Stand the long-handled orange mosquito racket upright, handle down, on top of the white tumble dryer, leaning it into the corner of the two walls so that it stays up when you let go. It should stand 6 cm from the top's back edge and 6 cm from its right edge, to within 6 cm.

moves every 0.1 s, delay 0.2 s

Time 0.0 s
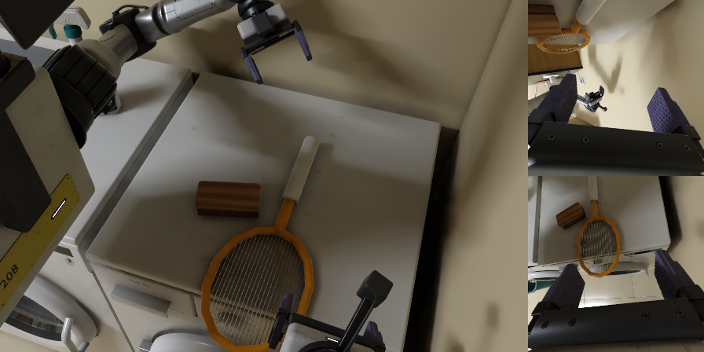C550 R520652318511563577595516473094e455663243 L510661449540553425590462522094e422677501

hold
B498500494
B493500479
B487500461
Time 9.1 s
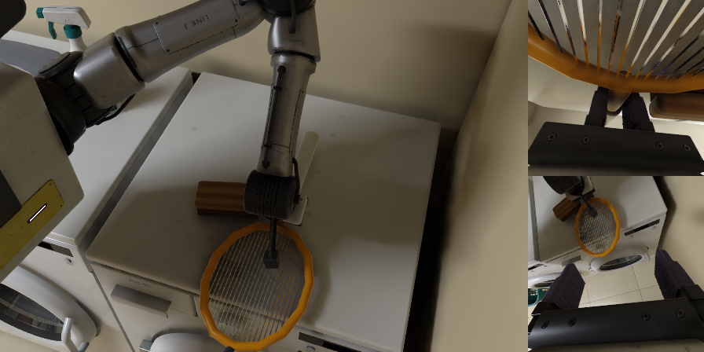C550 R501652299525563573588516456094e424663237 L510703399515588545405501530021e506610443

L501473503495491493500
L501485502497494496500
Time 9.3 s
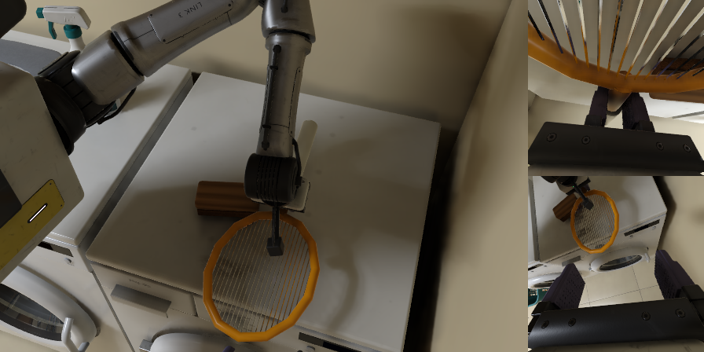C550 R501652299525563573588516456094e424663237 L511695400517589542403507525021e503606449

hold
hold
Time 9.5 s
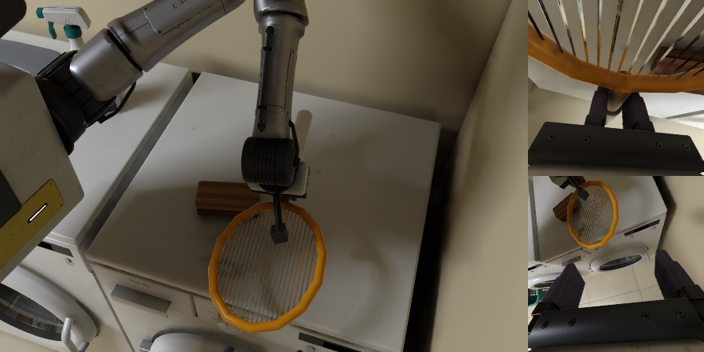C550 R501652299525563573588516456094e424663237 L511690401518590540402512518021e500605451

hold
L503487509497497497500e490504521
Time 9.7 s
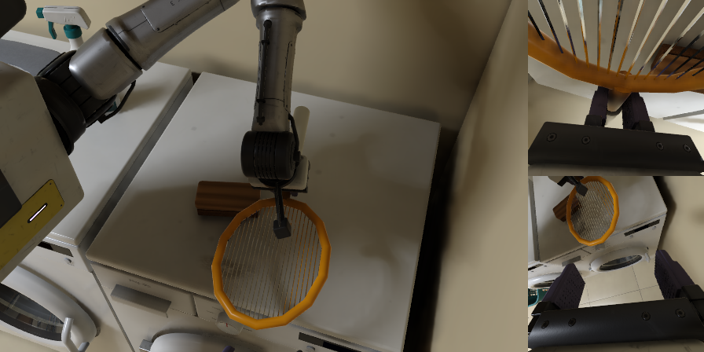C550 R501652299525563573588516456094e424663237 L511689401518590540402512518021e501605451

L505476518495493495500
L506474522493490493500
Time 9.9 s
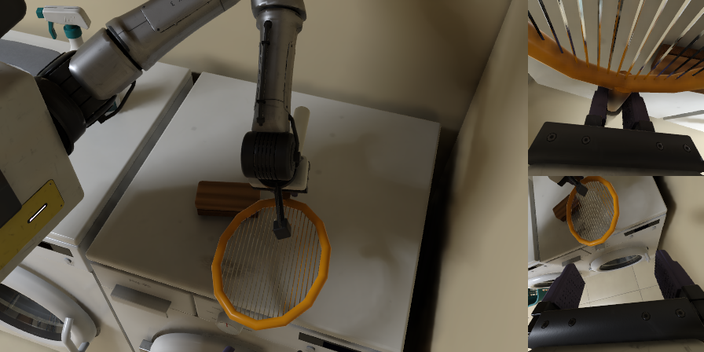C550 R501652299525563573588516456094e424663237 L511688402519590539402514516021e499605455

L507478521492488491500
L508480520491487490500
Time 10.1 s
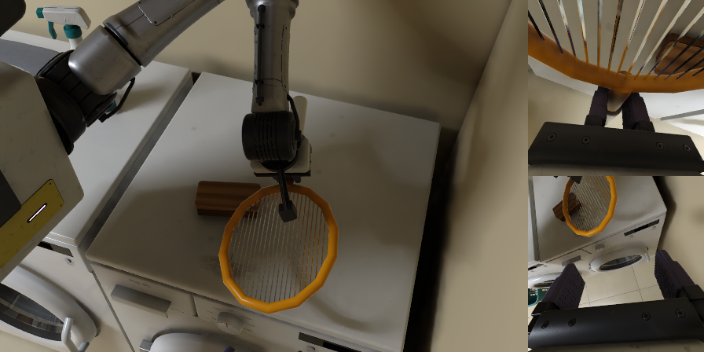C550 R501652299525563573588516456094e424663237 L512682407521591536402519508021e493607464

L510481521492487490500
L511481522492487490500
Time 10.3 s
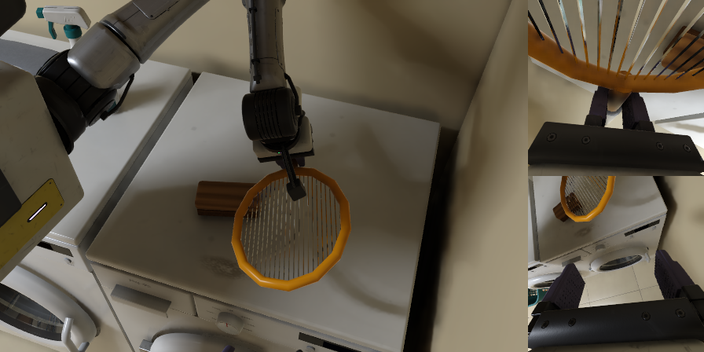C550 R501652299525563573588516456094e424663237 L514678411525592532404527497021e488611473

L512482522492488490500
L513483522492487490500
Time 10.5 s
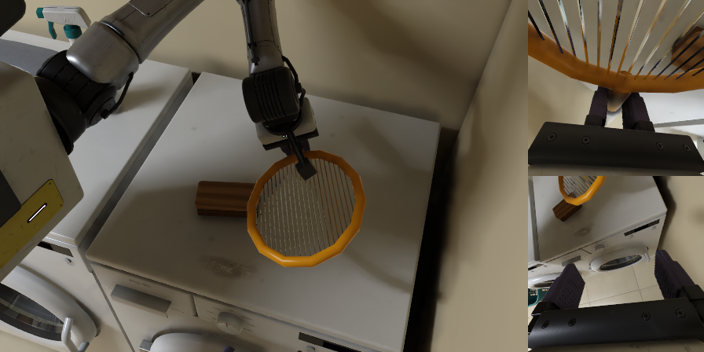C550 R501652299525563573588516456094e424663237 L516673416528591529407533486021e483618480

L514484522492487490500
L516485522491487490500
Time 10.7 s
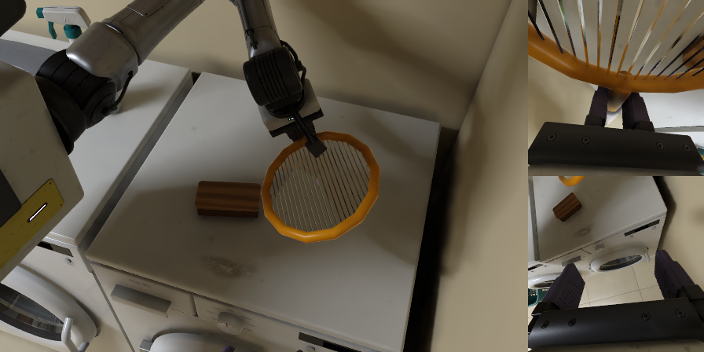C550 R501652299525563573588516456094e424663237 L519670421532591526411539475021e478627486

L517486522491487490500
L518486521492487490500e491538505
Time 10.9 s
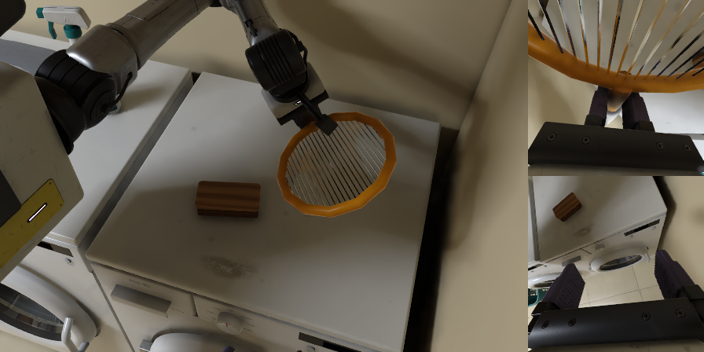C550 R501652299525563573588516456094e424663237 L522667426536590523417543464021e476640490

L520487521492487490500
L521488521492487490500
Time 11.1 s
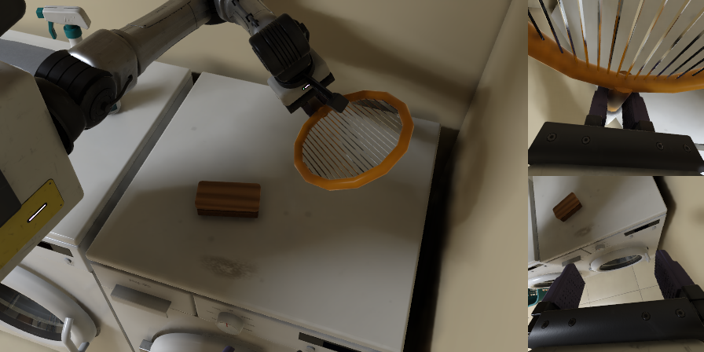C550 R501652299525563573588516456094e424662237 L526664430541589521425546453021e474649490

L521489520492488489500
L522490519492488489500
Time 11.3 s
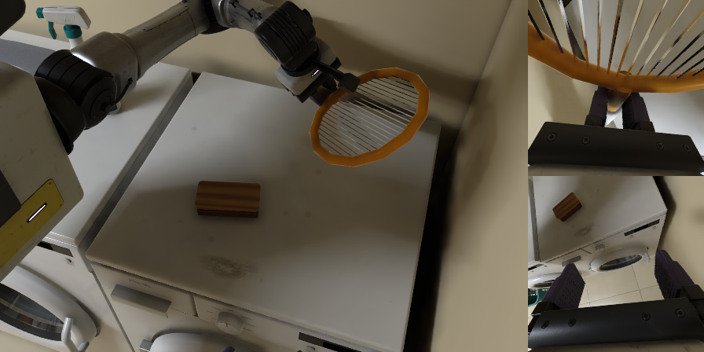C550 R501652299525563573588516456094e424662237 L530662435545587520433548443021e472654490

L523491518492487490500
L524492517492487490500
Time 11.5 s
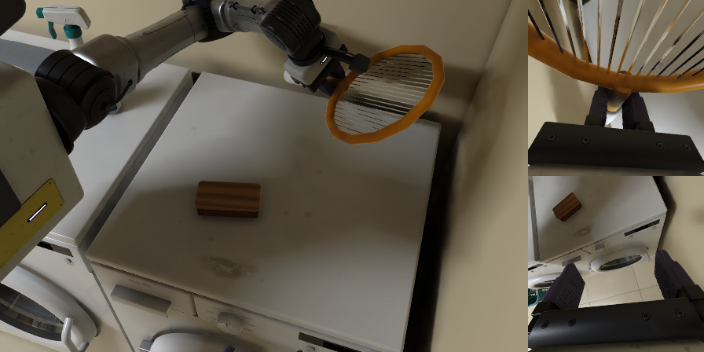C550 R501652299525563573588516456094e424662237 L535660439550585519443549434021e471659490

L525492516492487490500
L525493515492487490500
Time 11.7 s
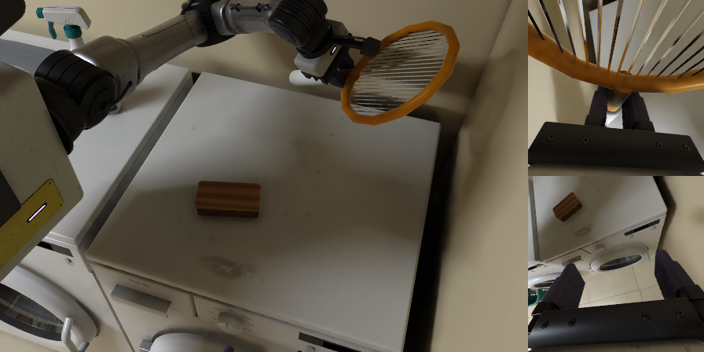C550 R501652299525563573588516456094e424662237 L540658443554582519453548426021e471660490

L526494514492487489500
L526496512492488489500
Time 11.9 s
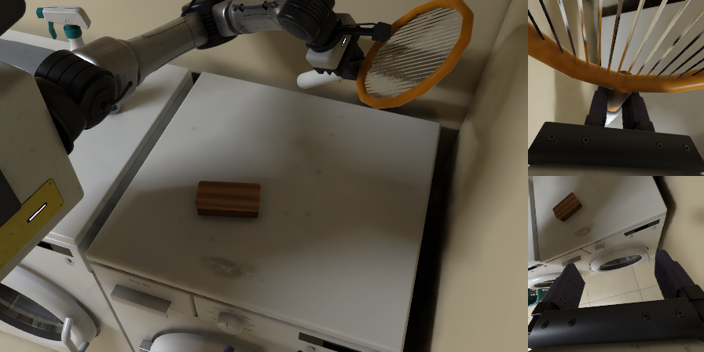C550 R501652299525563573588516456094e424662237 L545657446557579520464546419021e471661490

L526497511492488490500
L526497510492487490500
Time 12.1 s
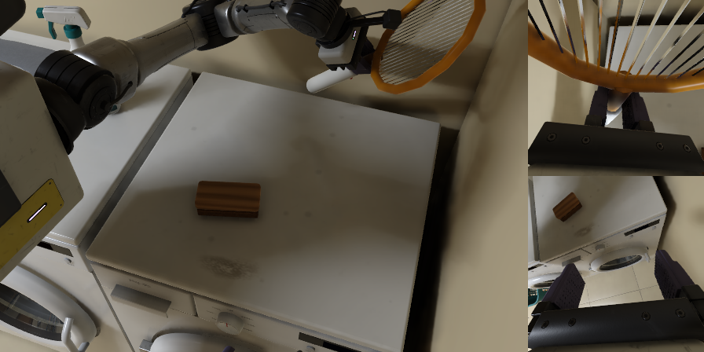C550 R501652299525563573588516456094e424662237 L552656450563575521479542412021e472662489

L527497509492487490500e504491500
L527499508491487489500e503489501
